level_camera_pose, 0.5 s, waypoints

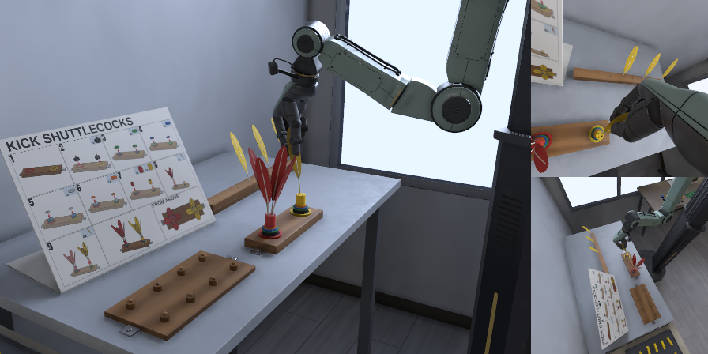R 68 331 1227, 14 94 -31, -39 34 86, 0, tips 20 44 149, 31 61 150, 9 62 150, -13 49 76. Base. Camera 1344, 0 31 95, 100 -1 0
R517583557514594469461534586000t500500500i500500500m500500500r500500500 B500500500

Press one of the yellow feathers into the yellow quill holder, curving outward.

R517584557513594469462534586000t501507498i499497499m499497499r500500501
